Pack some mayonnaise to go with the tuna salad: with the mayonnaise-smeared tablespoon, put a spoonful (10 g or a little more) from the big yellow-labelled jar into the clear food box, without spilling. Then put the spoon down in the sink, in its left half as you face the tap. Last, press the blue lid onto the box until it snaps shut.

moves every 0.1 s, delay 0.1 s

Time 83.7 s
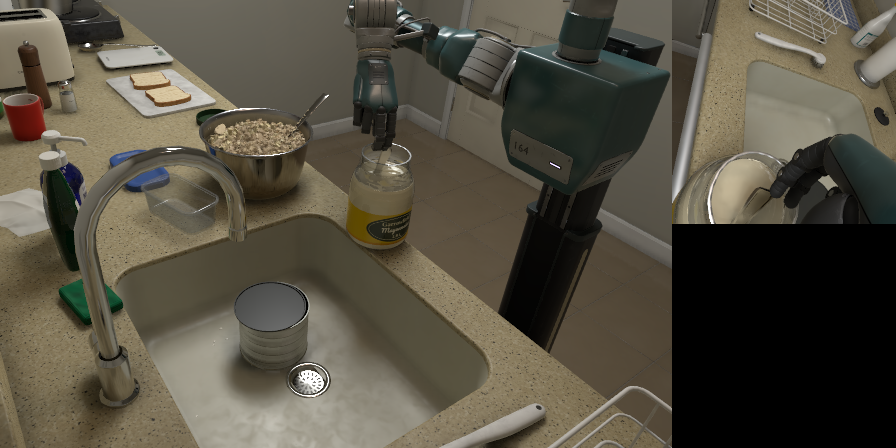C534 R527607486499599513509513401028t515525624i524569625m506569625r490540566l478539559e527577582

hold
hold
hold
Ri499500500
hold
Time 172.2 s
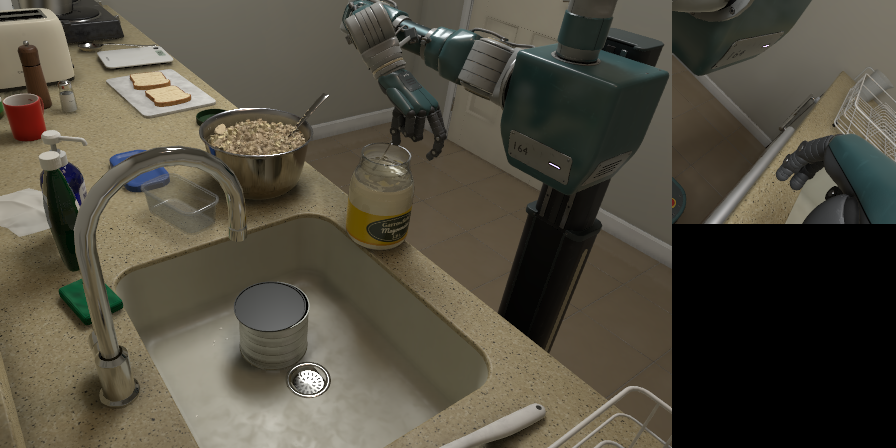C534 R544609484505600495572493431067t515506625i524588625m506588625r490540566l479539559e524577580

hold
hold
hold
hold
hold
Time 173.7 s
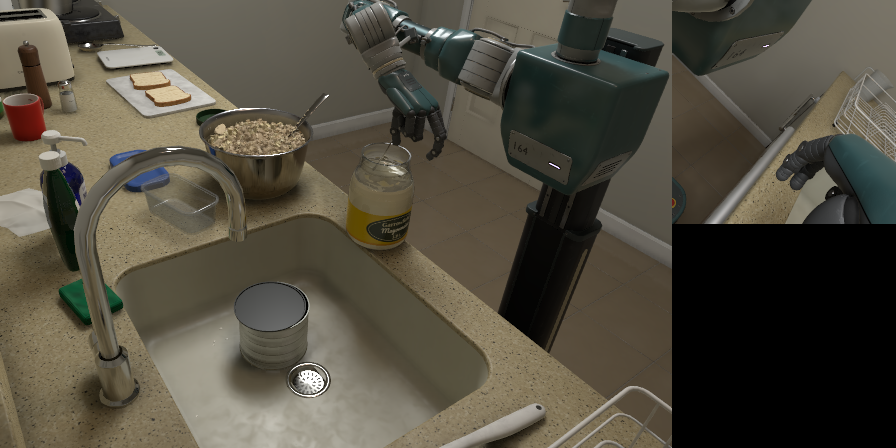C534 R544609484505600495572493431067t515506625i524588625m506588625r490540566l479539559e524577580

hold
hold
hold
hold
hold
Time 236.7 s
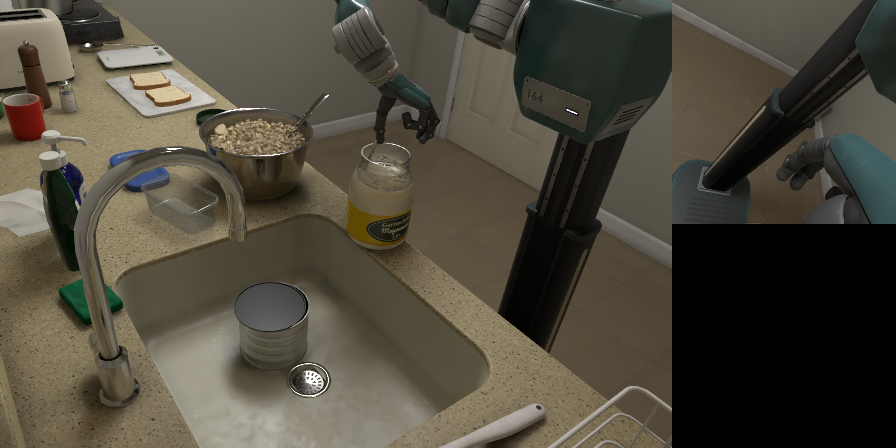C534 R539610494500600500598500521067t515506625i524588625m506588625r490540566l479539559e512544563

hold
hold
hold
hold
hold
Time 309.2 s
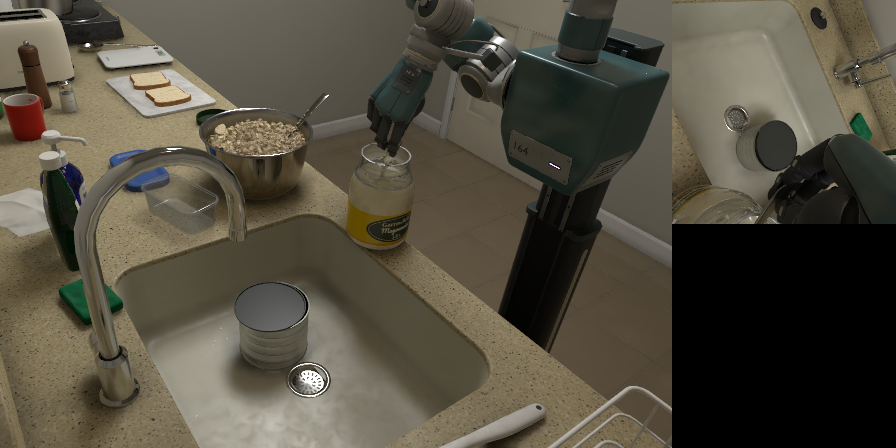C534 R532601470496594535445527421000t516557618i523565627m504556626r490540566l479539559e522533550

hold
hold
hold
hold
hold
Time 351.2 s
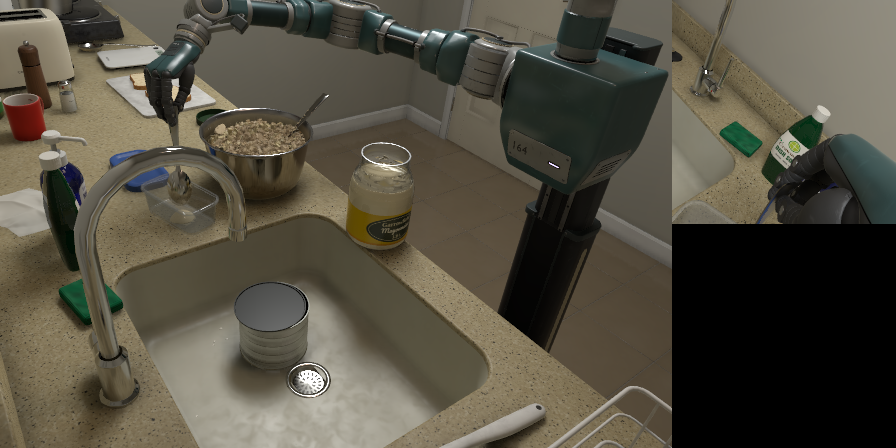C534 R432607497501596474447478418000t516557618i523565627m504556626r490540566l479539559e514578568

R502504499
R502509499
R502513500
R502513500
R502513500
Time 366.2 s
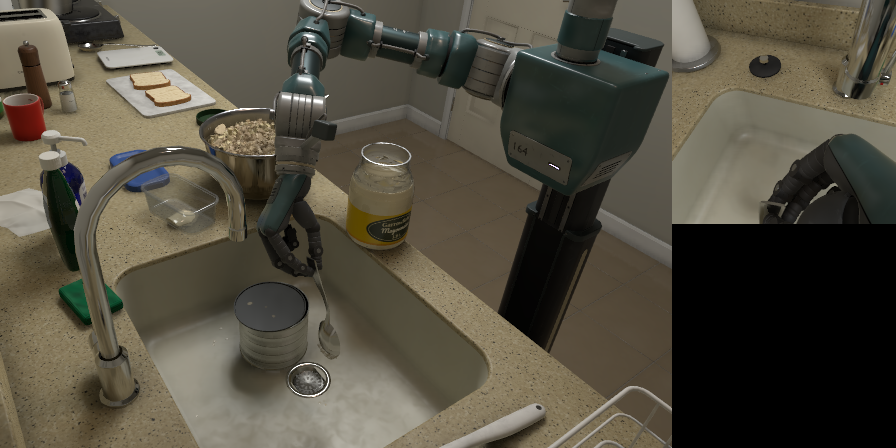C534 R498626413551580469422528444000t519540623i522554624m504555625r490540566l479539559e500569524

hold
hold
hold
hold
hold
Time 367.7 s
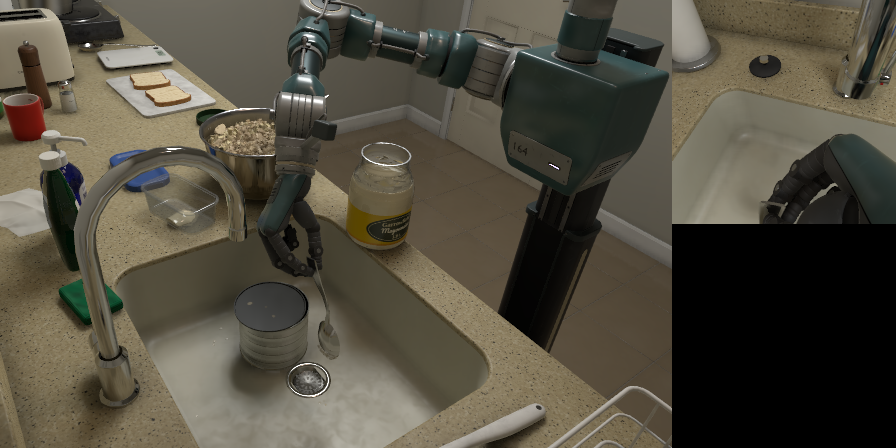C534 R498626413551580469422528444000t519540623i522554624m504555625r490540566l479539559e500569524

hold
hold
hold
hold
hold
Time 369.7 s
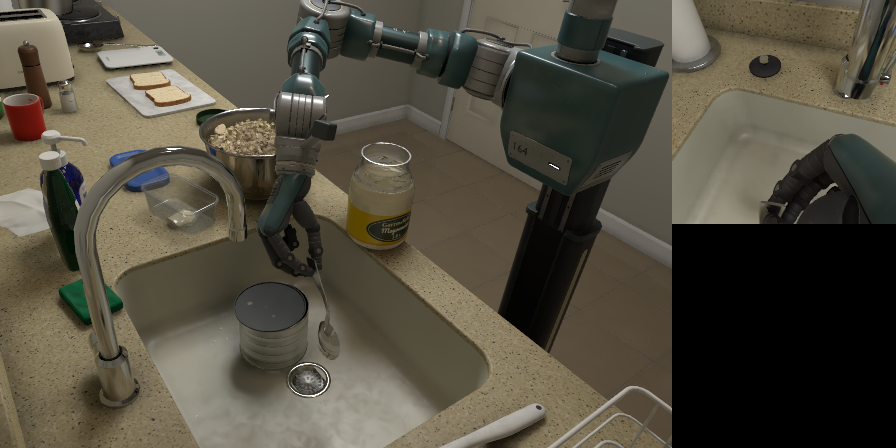C534 R498626413551580469422528444000t519540623i522554624m504555625r490540566l479539559e500569524

hold
hold
hold
hold
hold
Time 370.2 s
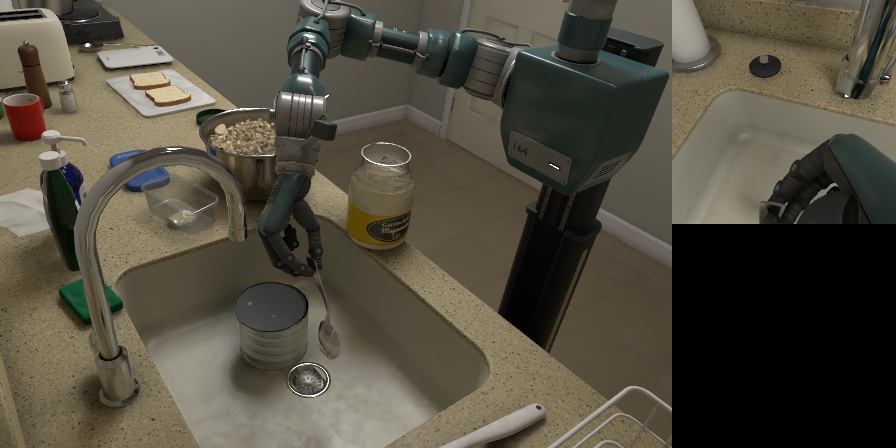C534 R498626413551580469422528444000t519540623i522554624m504555625r490540566l479539559e500569524

hold
hold
hold
hold
hold
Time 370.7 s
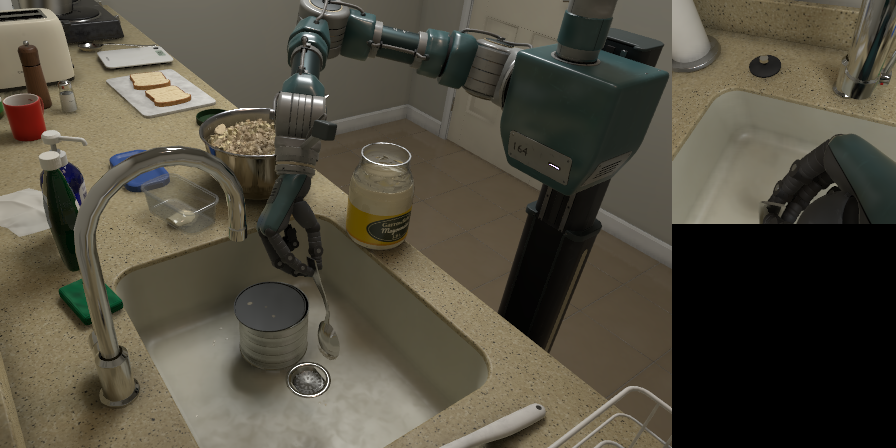C534 R498626413551580469422528444000t519540623i522554624m504555625r490540566l479539559e500569524

R503501498501500500500
R505504496502500501500
R509508492504499502500
R513511489505499502500
R516514487505499502500e500496477
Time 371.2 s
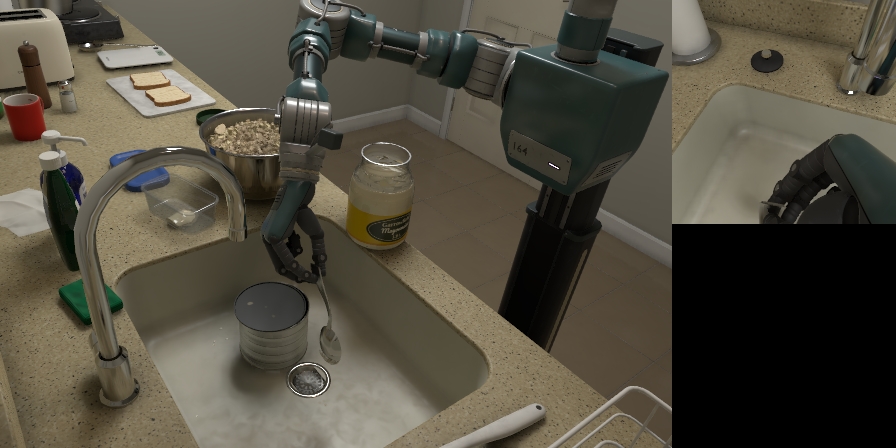C534 R501629410550583474422529444000t519540623i522554624m504555625r490540566l479539559e500568519

R517517486506498503500
R518517484507498503500
R518518484507498503500
R518518484507498503500
R518518484507499503500
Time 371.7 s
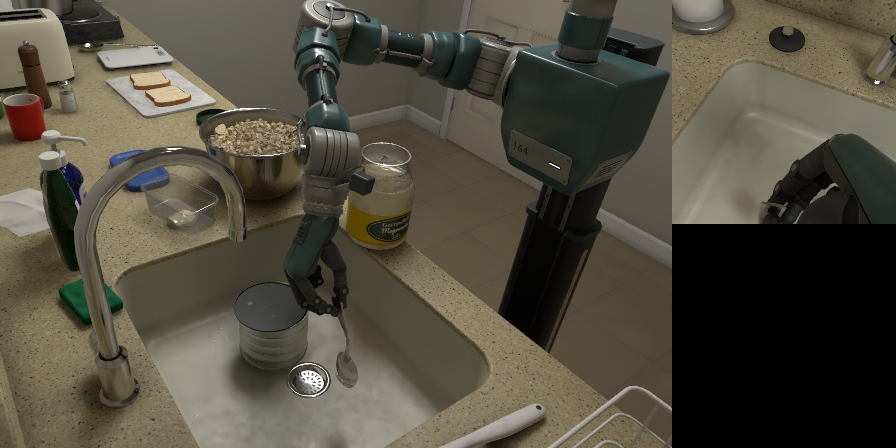C534 R509639402546587485423532445000t519540623i522554624m504555625r490540566l479539559e501568504

R519518484507499503500
R518518485506498503500e507503469
R516516486505498503500e508501471
R514512488505499502500e507504476
R510508492504500502500e505504484
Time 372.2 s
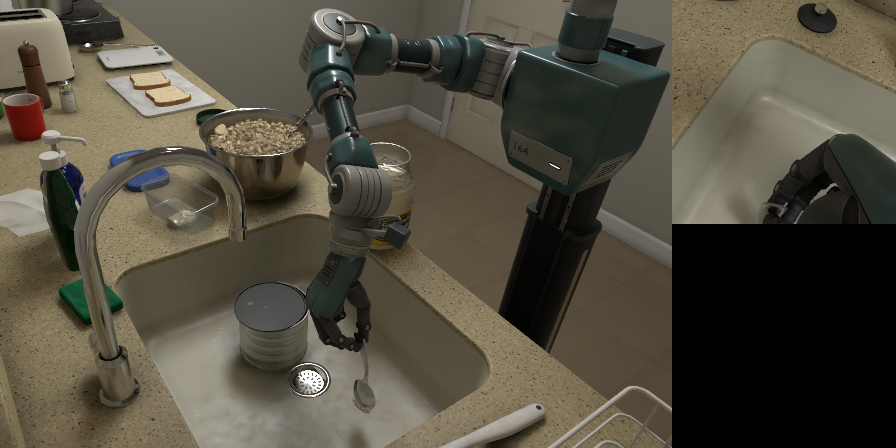C534 R518648395542591496422534447000t519540623i522554624m504555625r490540566l479539559e505569489

R507506495502500501500e504502488
Re502501494
hold
hold
hold
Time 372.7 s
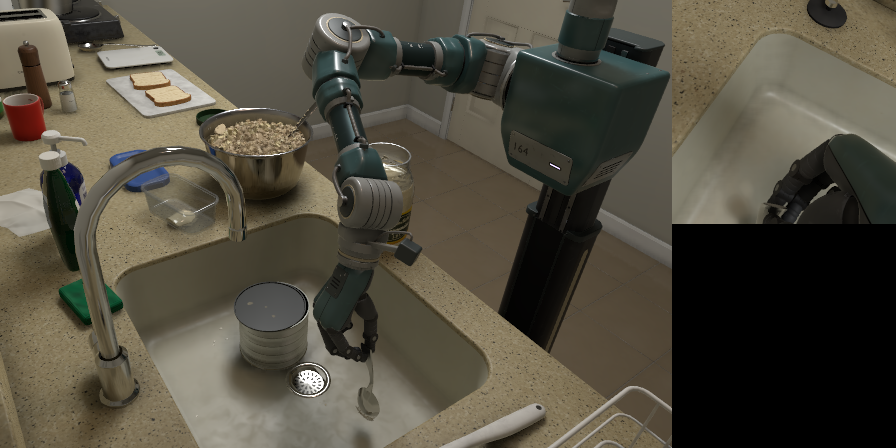C534 R519650394541591498422534447000t519540623i522554624m504555625r490540566l479539559e506569487

hold
hold
hold
hold
hold
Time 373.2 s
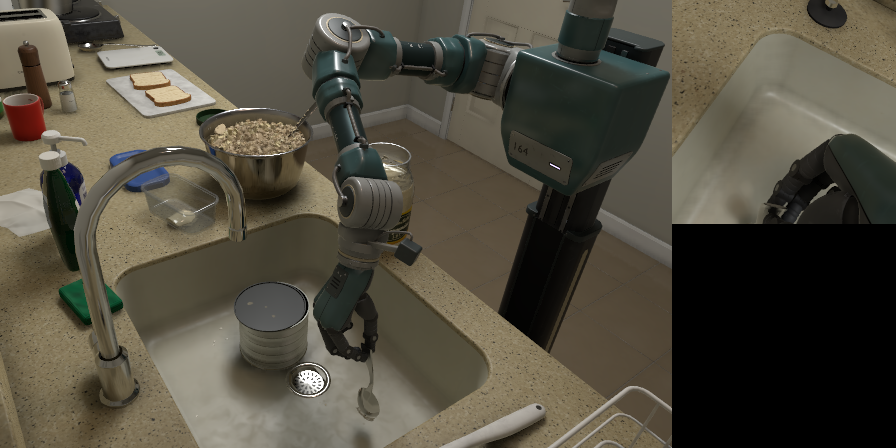C534 R519650394541591498422534447000t519540623i522554624m504555625r490540566l479539559e506569487

hold
hold
hold
hold
hold
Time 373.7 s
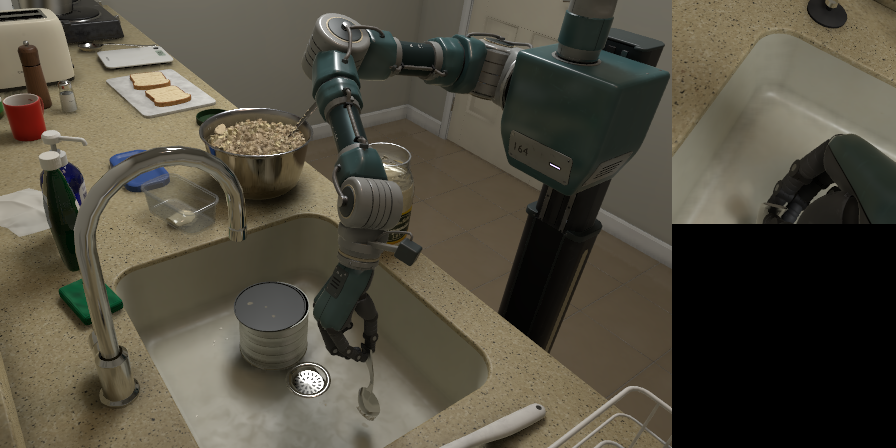C534 R519650394541591498422534447000t519540623i522554624m504555625r490540566l479539559e506569487

hold
hold
hold
hold
hold
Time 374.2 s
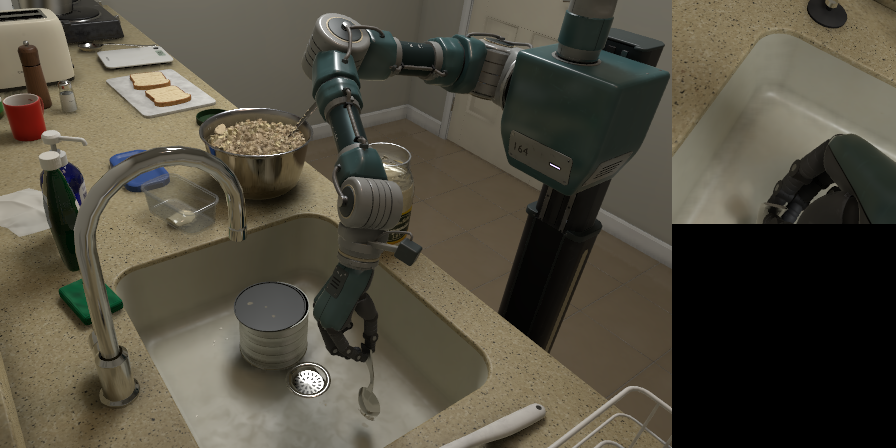C534 R519650394541591498422534447000t519540623i522554624m504555625r490540566l479539559e506569487

hold
hold
hold
hold
hold
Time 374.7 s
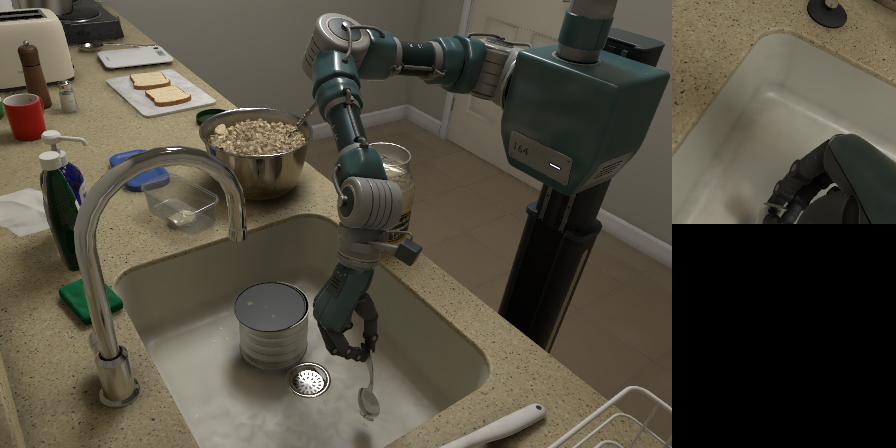C534 R519650394541591498422534447000t519540623i522554624m504555625r490540566l479539559e506569487

hold
hold
hold
hold
hold
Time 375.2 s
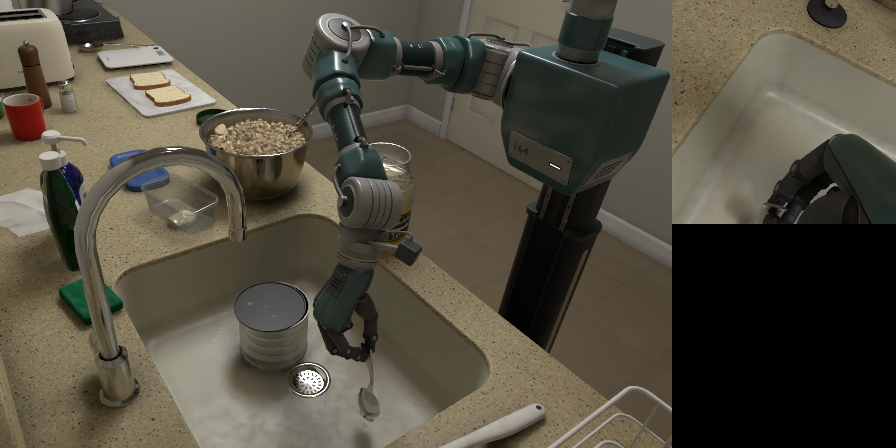C534 R519650394541591498422534447000t519540623i522554624m504555625r490540566l479539559e506569487

hold
hold
hold
hold
hold
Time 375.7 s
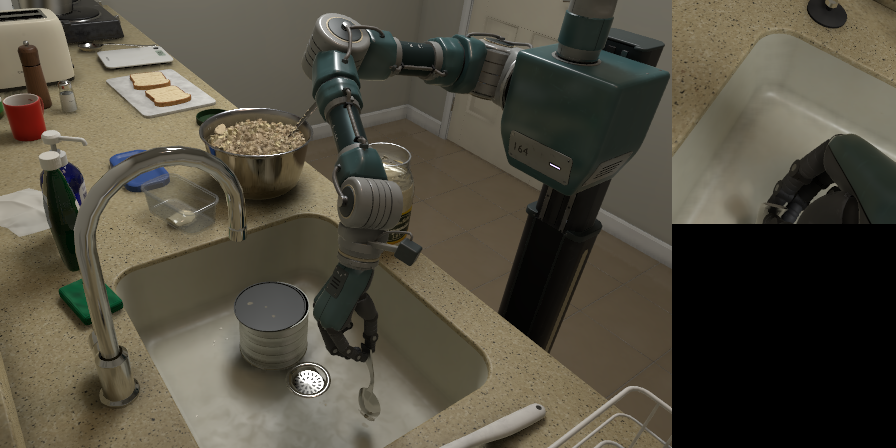C534 R519650394541591498422534447000t519540623i522554624m504555625r490540566l479539559e506569487

hold
hold
R502502500
R502504500
R502507501
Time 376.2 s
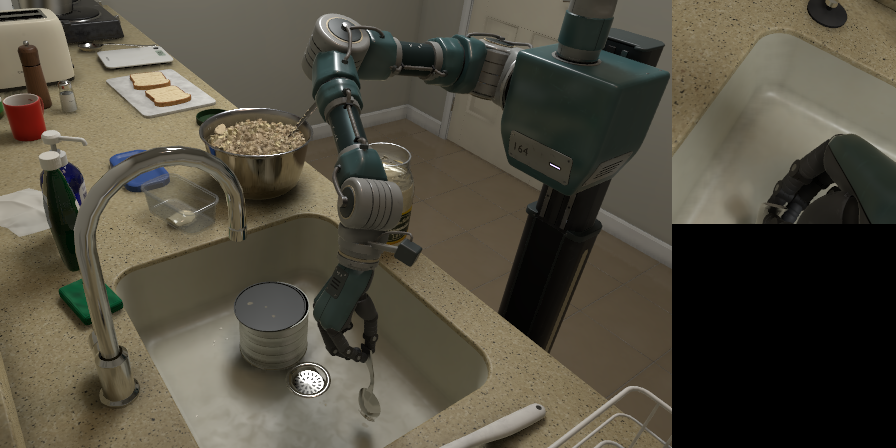C534 R519651394541591498422534447000t519540623i522554624m504555625r490540566l479539559e506570487

R501510501
R500511502501500500500
R499509504501500501500
R499507507501500501500
R498505509501501501500
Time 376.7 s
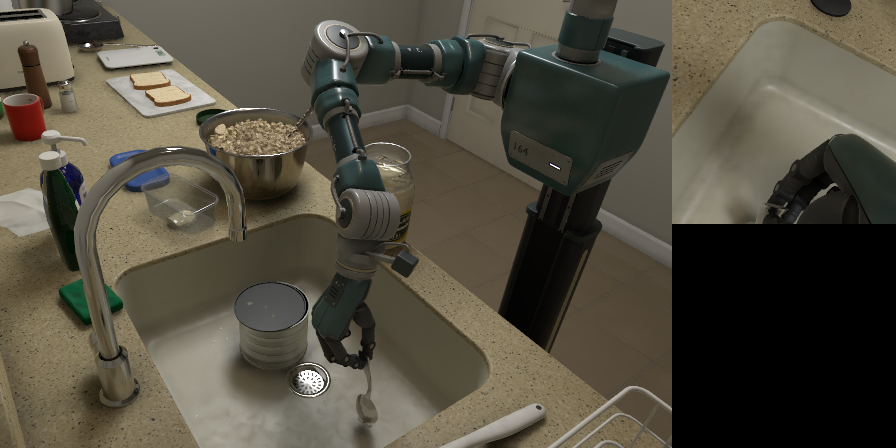C534 R519656396541591499422534448000t519540623i522554624m504555625r490540566l479539559e505572487

R497504511501501501500
R495503513502501501500
R495503515502500501500
R496503516502500501500
R495504518502501501500e497497511
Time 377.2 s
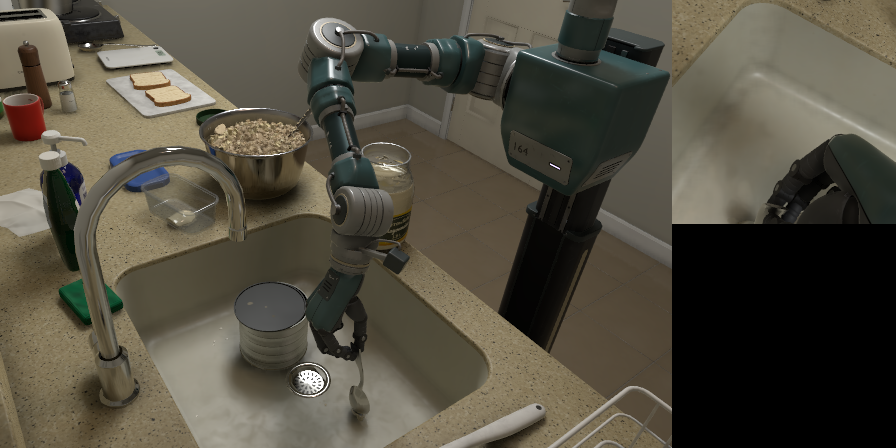C534 R515658403539592501421534449000t519540623i522554624m504555625r490540566l479539559e503572492

R496506519503501501500
R496508519503501502500
R497510520503501502500
R497510520503502502500
R498511519503502501500
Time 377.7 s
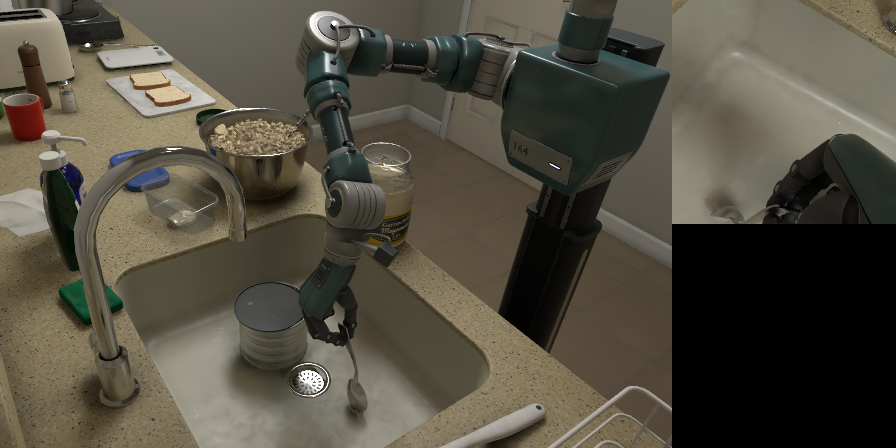C534 R512662414537593504419534453000t519540623i522554624m504555625r490540566l479539559e502571498

R499512517503502501500
R501515515504501502500e499503502
R503518512504501502500e500505497
R504519508504501502500e501507492
R505520505503501502500e501510491
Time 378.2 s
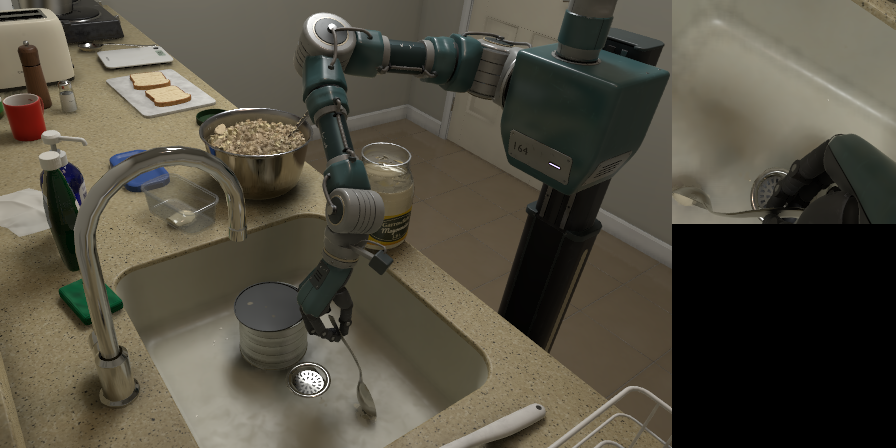C534 R512670421534594509416535457000t519540623i522554624m504555625r490540566l479539559e501573498

R505521503503501502500
R505522502e500519494
R505522500502500501500e499525498
R505522500502500501500
R505522499502500501500
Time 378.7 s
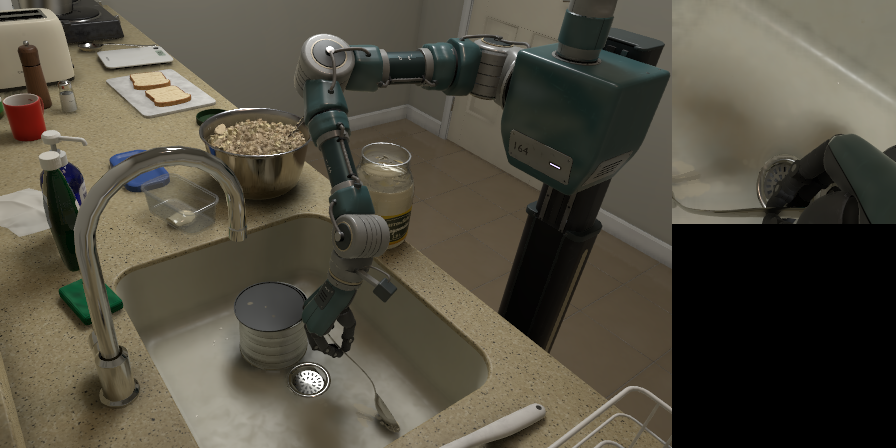C534 R513682422532594512415535459000t519540623i522554624m504556626r490540566l479539559e502583495

R505521499
R504520499501500501500
R503518500501500501500m500497498
R503516500m500496498
R503513500
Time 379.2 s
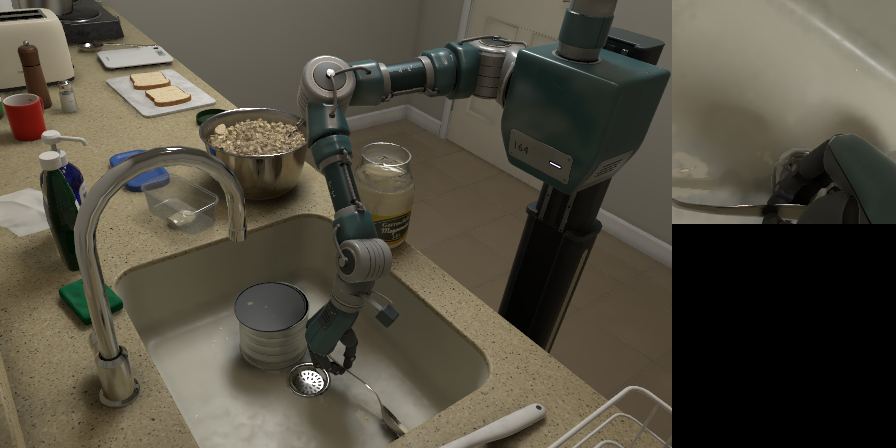C534 R515692422532594514415535460001t519540623i522554624m504558627r490540566l479539559e503590492

R503512499
R502509499e502504494
R502505499e501501496
hold
R501500500
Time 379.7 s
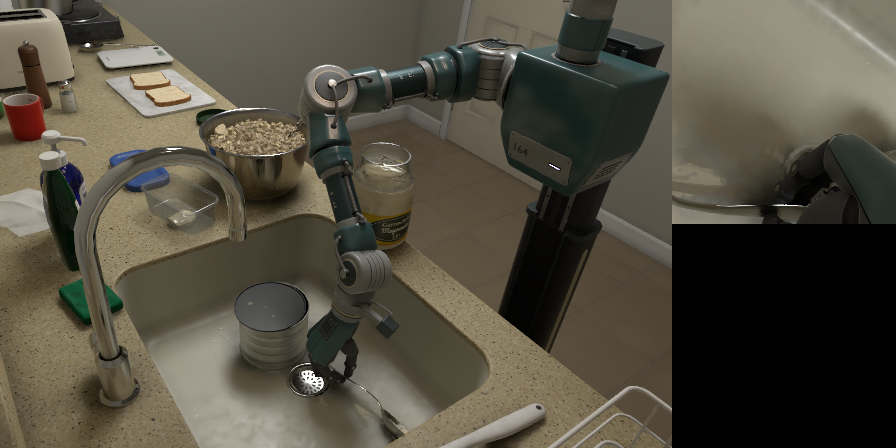C534 R516696422532594514415535460002t519540623i522554624m503559627r490540566l479539559e504592490

hold
hold
hold
hold
R500500501
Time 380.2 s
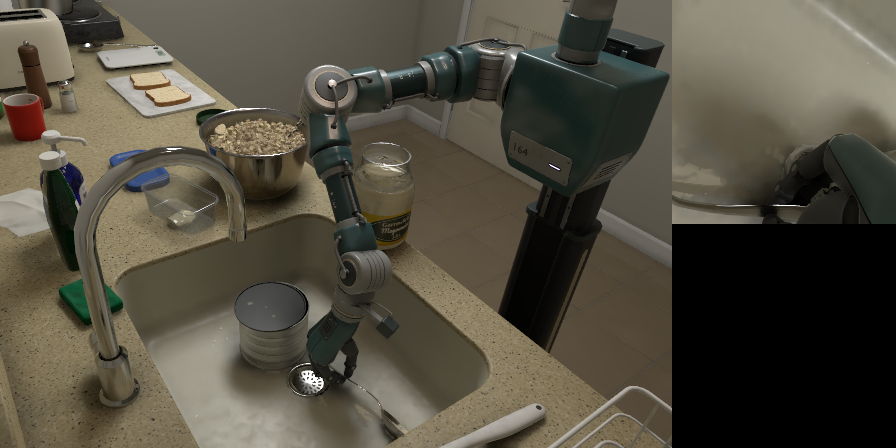C534 R515696422532594514415535460002t519539623i522554624m503559627r490540566l479539559e504592490

hold
hold
hold
hold
hold
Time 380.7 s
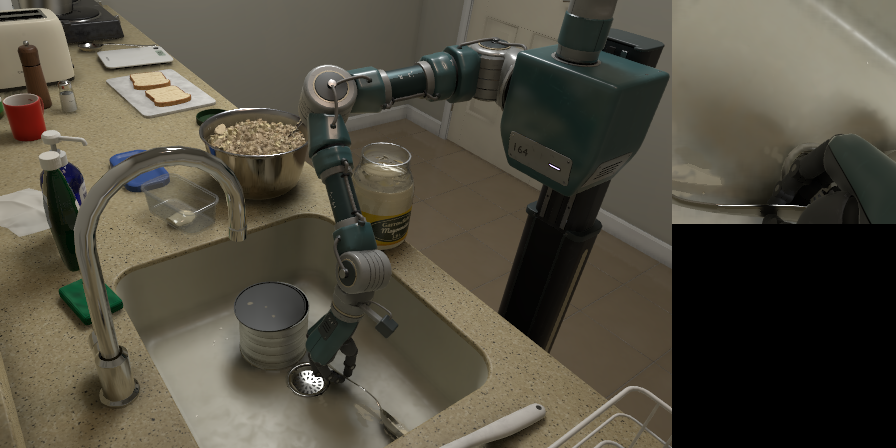C534 R515696422532594514415535460002t519539623i522554624m503559627r490540566l479539559e504592491

hold
hold
R502500499
R502501498
R503503496
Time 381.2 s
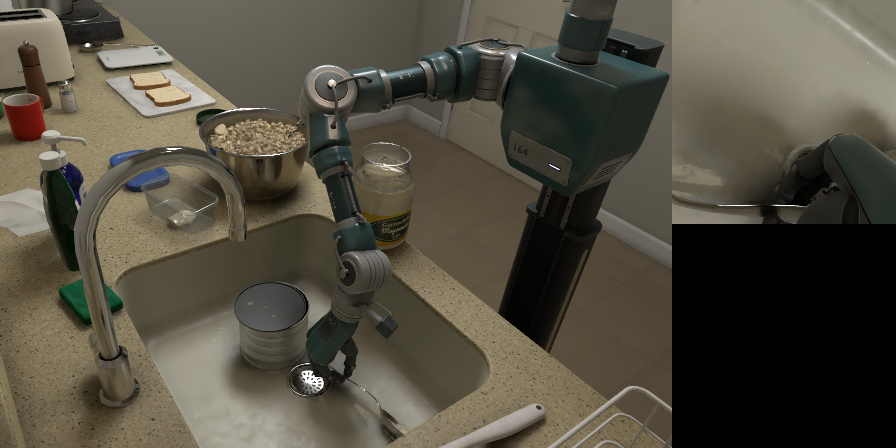C534 R515696422532594514415534460002t519539623i522554624m503559627r490540566l479539559e504592490

R503504496
R503503496
R502502497
hold
hold
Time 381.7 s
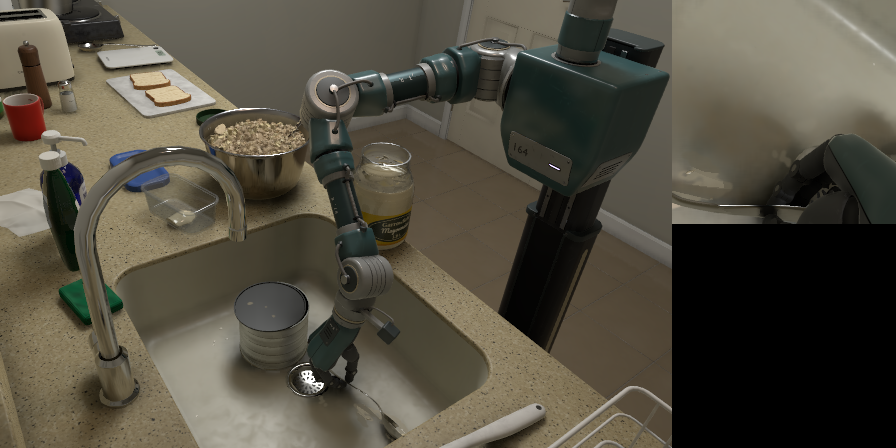C534 R516698420532594514415535460002t519539623i522553624m503559627r490540566l479539559e504594489

R502500500
hold
hold
hold
hold
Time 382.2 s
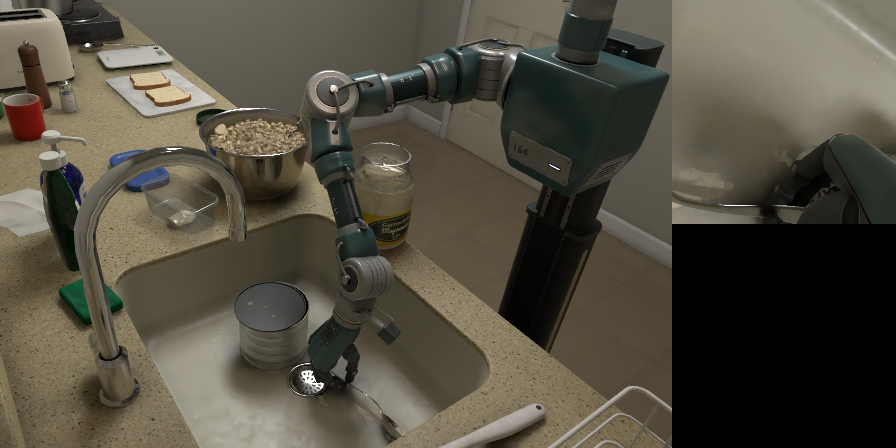C534 R516698420532594514415534460002t519539623i522553624m503559627r490540566l479539559e504594489

Rt499487500i500507500m500507500
Rt499481501i499507501
Rt499479501i498507500m500507499
Rt498480500i500507500m500504500
Rt499491500i501507500m500503501
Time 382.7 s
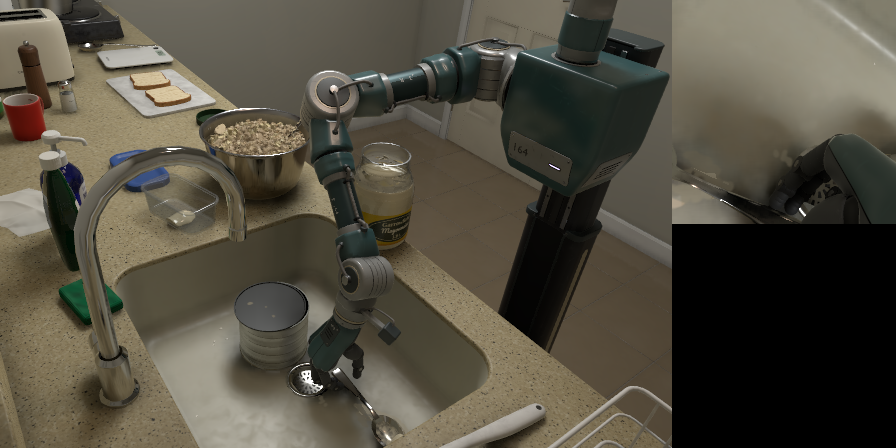C534 R516698420531594514415534460030t518518624i520561624m503566626r490540566l479539559e505594489

Rt499498500i502506500m500500501
Rt500503500i501503500m500499502
Rm500498502
Rm499498502
Rm499499501
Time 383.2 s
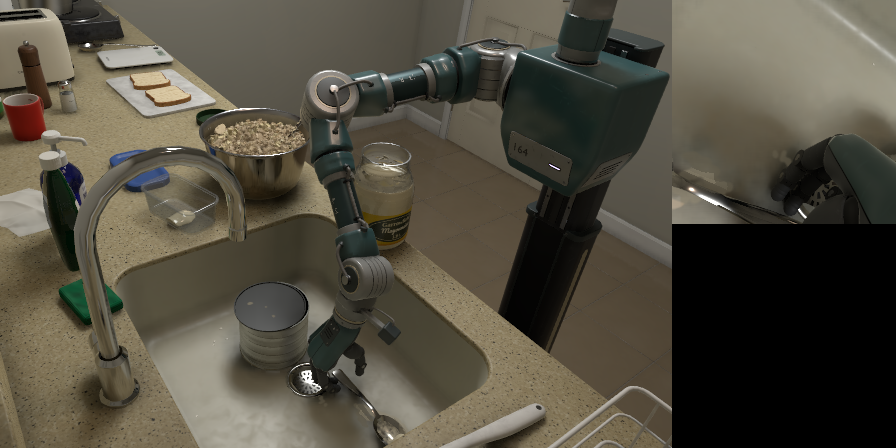C534 R516698420531594514415534460033t517517623i522567624m503563628r490540566l479539559e505594489

Rm499501500
Rm500504499
Rm500507499
Rm501507499
Rm502507499
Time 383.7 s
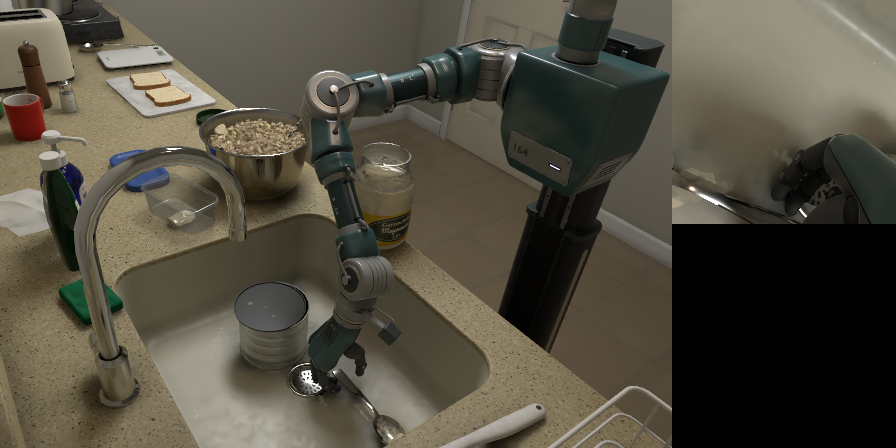C534 R516698420531594514415534460034t517517623i522567624m503566626r490540566l479539559e505594489

Rm502505501
Rm501502502
Rm499495501
R501497500m498493501
R501494500m497493501
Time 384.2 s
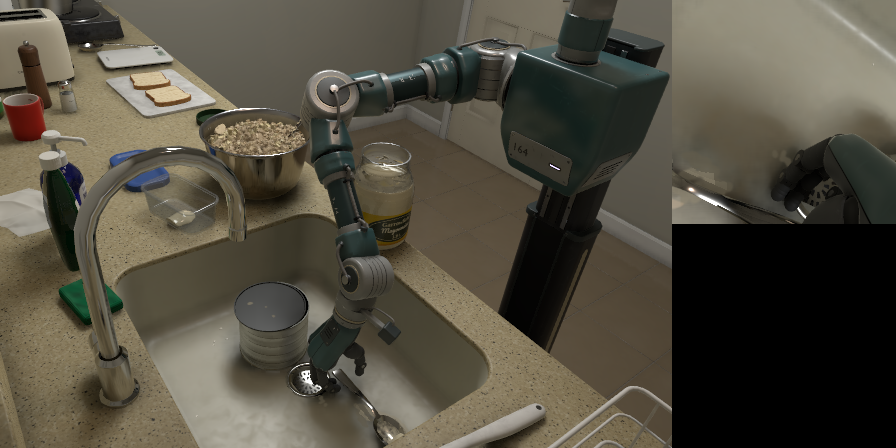C534 R516698420531594514415534460033t517517623i522567624m504565627r490540566l479539559e504594489

R500487499t499499500m499498500
R501480499t499498501i499500501m501503499
R500472499500499502500t499497501m502506499e497481505
R499467500499497503500i499500501m501505499e496476508
R498460501497494505500t499498500e496471511
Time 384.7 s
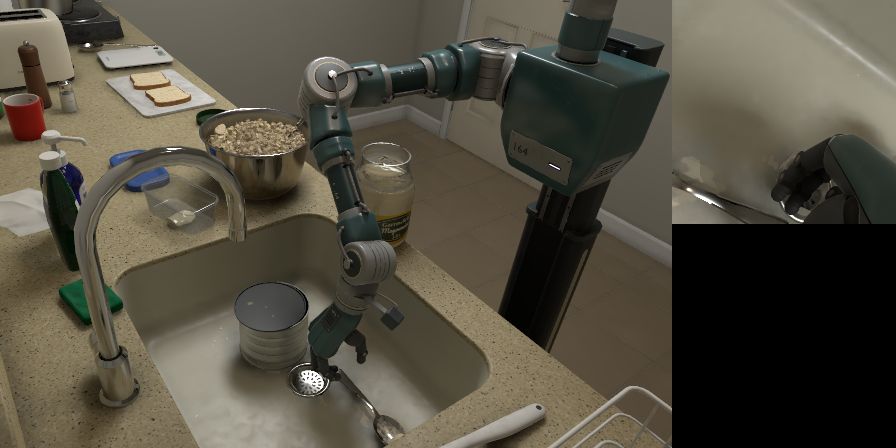C534 R515686420529595514415532458037t516514624i521567625m504566626r490540566l479539559e503586491

R498454503496492507500m500501499e496468516
R497449502495491508500e497467518
R497451503495491508500e498468521
R496449502494490508500e500468522
R497449503494490508500e501469525
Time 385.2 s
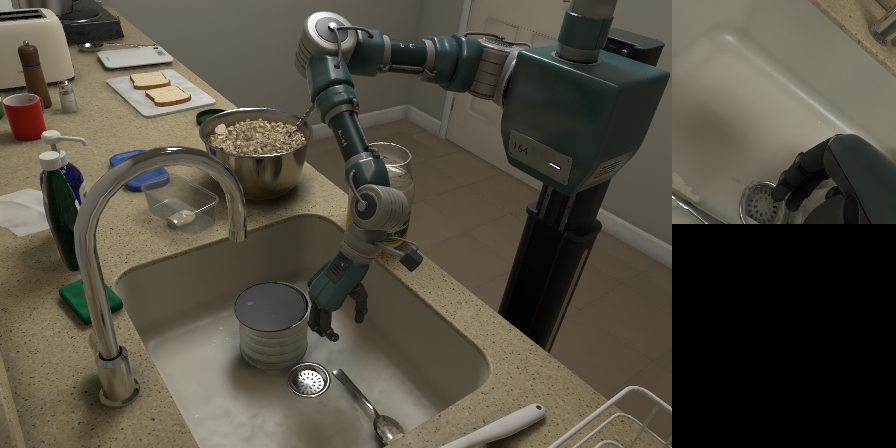C534 R512660421514599508420516442039t515513624i521567626m504567625r490540566l479539559e501568501

R497451503495491508500e502472525
R497454503495491508500e504475522
R498463501496493506500
R499474501497495504500
R500486500
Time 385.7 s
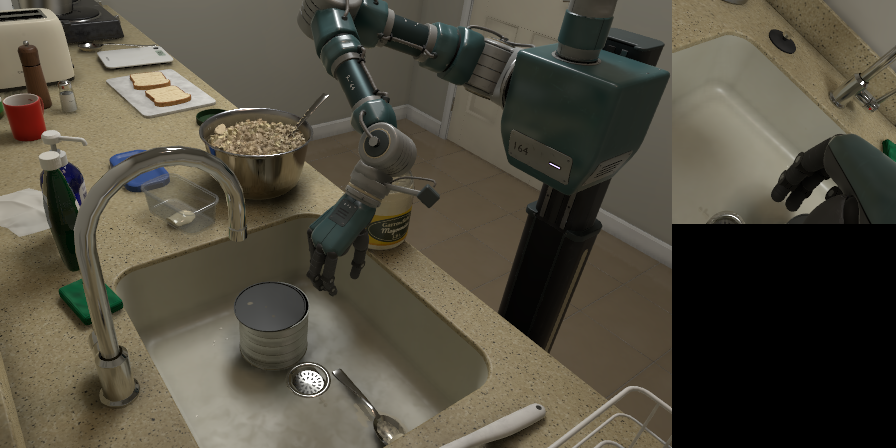C534 R510639422501600500428501431039t515513624i521567626m504567625r490540566l479539559e503556512

R501495500500499501500
hold
hold
hold
hold
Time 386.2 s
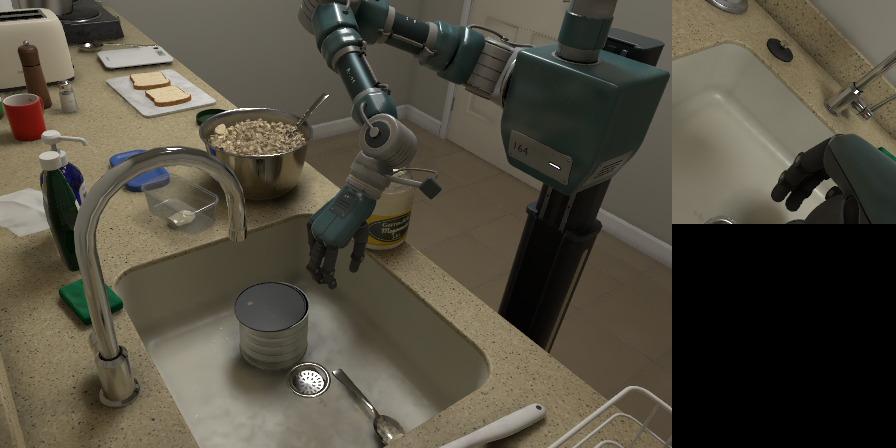C534 R510638422500600500428500430039t515513624i521567626m504567625r490540566l479539559e503556513

Ri500502500
Rt500491501i500514501m500507501r500500502
Rt497474498i500534497m500523500r499504520l501497507
Rt498461491i500551488m500547492r497531545l498511534
Rt500463485i500546483m500552484r496572542l494549544
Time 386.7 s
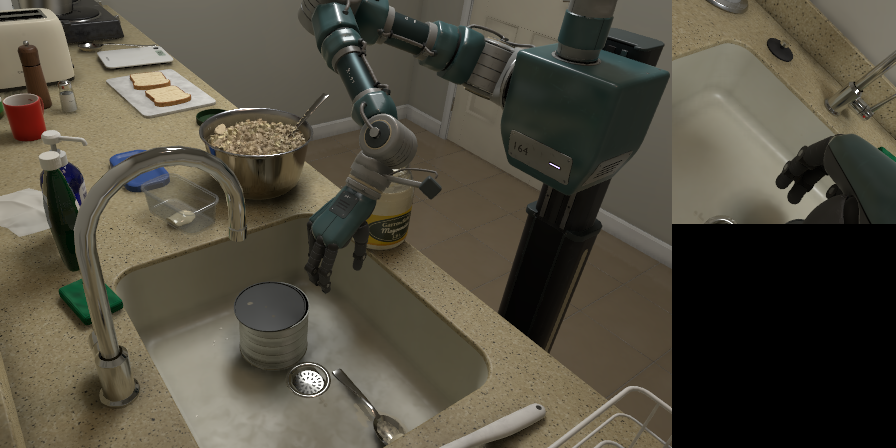C534 R510638422500600500428500430088t513491623i521598623m504590625r489544588l480536570e503556513

Rt500474485m500536486r497585519l490581522
Rt501487489i500514490r501557498l492573496
Rt501495495m500509494l497541482
Rt501498497r501510494l501511490
R501498500t501504504i500496504m500497504r500500502l502498502
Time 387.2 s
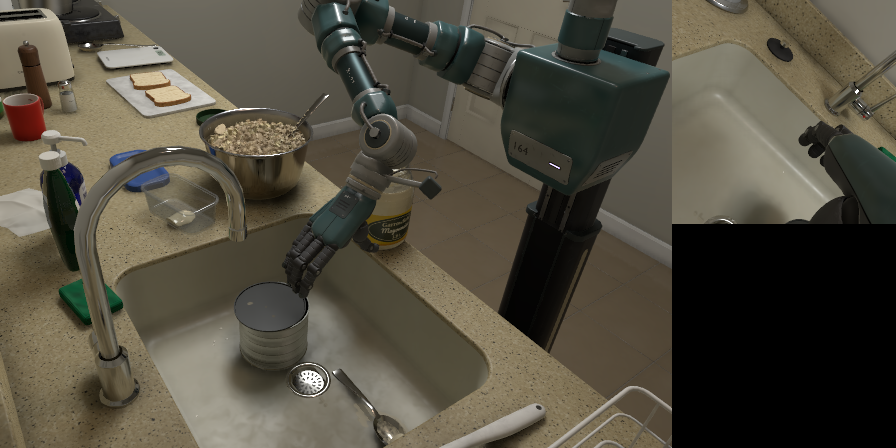C534 R510638422500600500428500430096t515464607i521629607m504629609r488625608l470620589e503556513

R501496501500498500500t500510508i500490509m500495504
R501492504500495500500t500508507m500495504r500496504l501498503
R501486508500491500500t500504502m500494504r500495504l501499501
R500480510500487500500t500501500e504490525
R500476512500484500500e506488530
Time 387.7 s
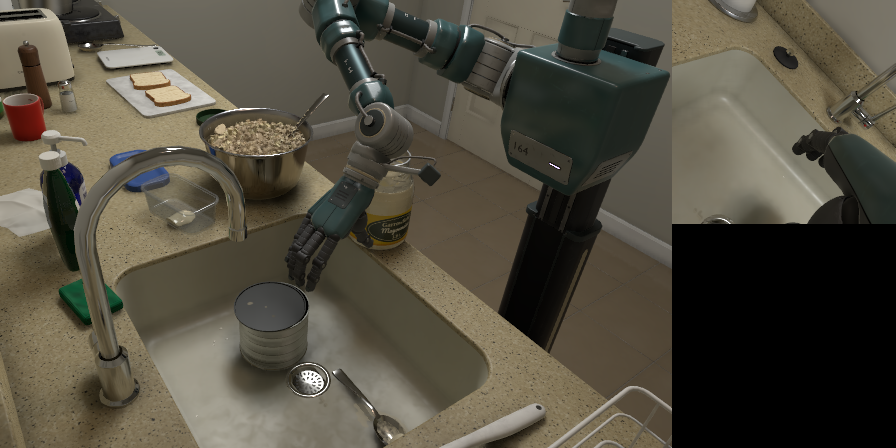C534 R509632425500600500437500422096t515472613i521619616m504621616r488621612l472616593e504553520

R500473514500482500500e507490533
R500472515500482500500t500501501e507493534
R499471515499481500500e508495533
R499472515500481500500t500501501e507499531
R499472515500481500500t500499500i500498501m500499501e506503528
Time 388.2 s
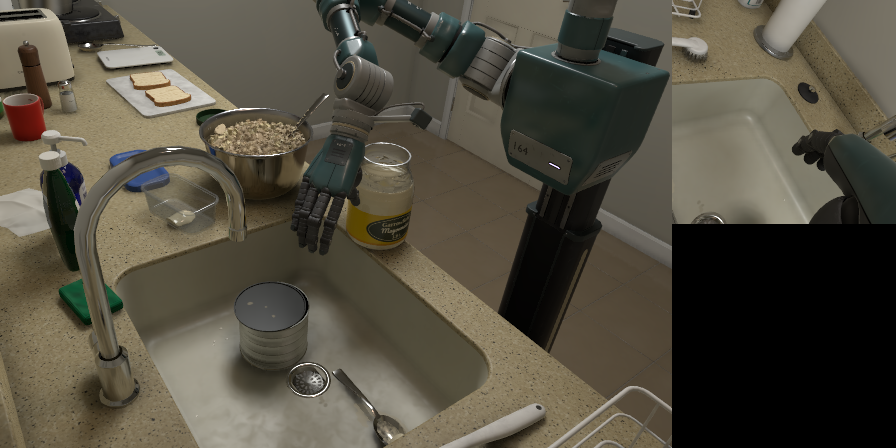C534 R508618433500600500466500406096t515474615i521619616m504620617r488620613l472617593e507549537

R500472514500481500500t500498499i500500499m500500501
R500472515500481500500t500501500
R501474516501481500500t500501500i500501499
R503477517501481500500
R506482518500481500500m500500499
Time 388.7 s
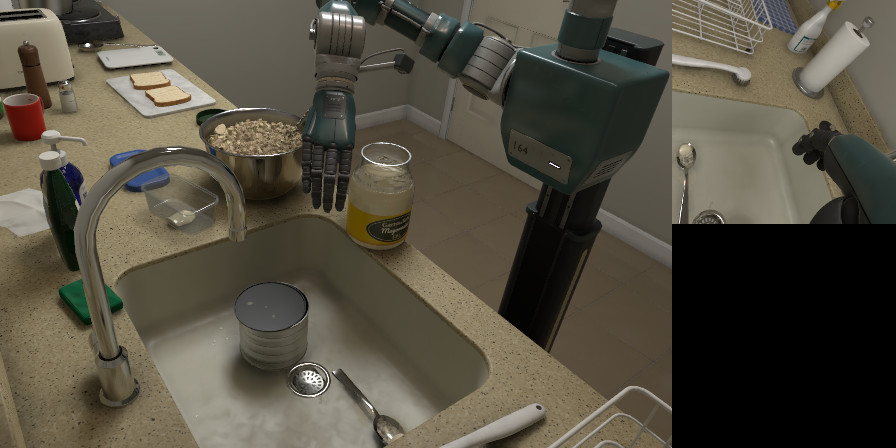C534 R507604442500600500500500400096t515474615i521619615m504620618r488620613l472617593e509553548

R510488521500481500500
R514494523500481500500
R516497524500481500500
R517499525500481500500e506510517
R517501525501481500500
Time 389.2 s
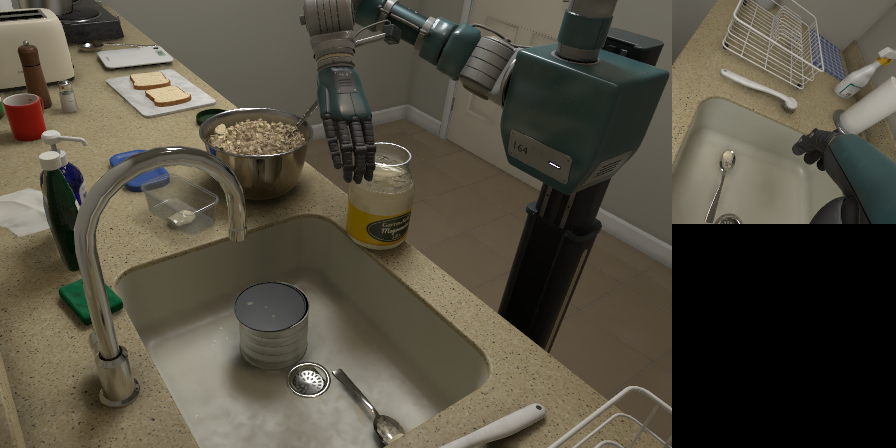C534 R513600454500600499534499406096t515474615i521619616m504620617r488620613l472617593e511560557

R518500525501481500500
R517500525500481500500
R517500525500481500500
R517500525500481500500
R518500524501482500500
